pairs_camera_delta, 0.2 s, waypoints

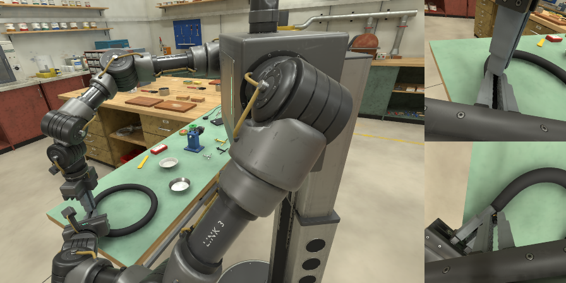R -401 211 728, 5 89 46, 4 -46 88, 9. L -395 240 734, -35 -16 92, 92 -22 31, 9. Base. Camera 568, -5 -89 -46

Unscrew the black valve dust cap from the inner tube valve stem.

R: position x=+1 y=+1 z=+0 rotation rx=-1.3 ry=-26.0 rz=-13.9 grip=-9 | L: position x=-1 y=+2 z=+1 rotation rx=+0.0 ry=+0.0 rz=-0.3 grip=-9 | base forward=+0 left=+0 turn_left=+0.0
